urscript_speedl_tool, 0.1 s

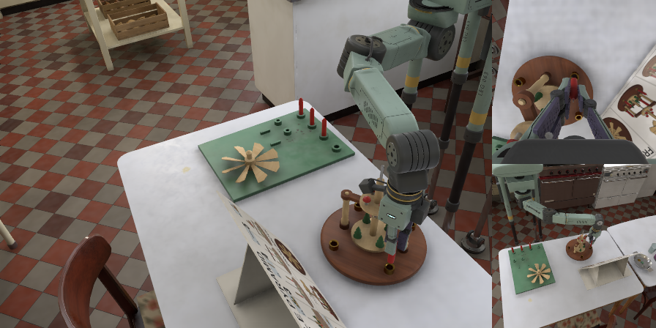R 238 730 583, 0 100 1, -65 0 -76, 12. Base. Camera 846, -6 64 77, 100 9 0

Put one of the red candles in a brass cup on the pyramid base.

speedl(in_tool([0.003, 0.000, 0.005, 0.00, 0.00, 0.00]), a=5)
rq_move(255)
set_base([0.000, 0.000, 0.00])
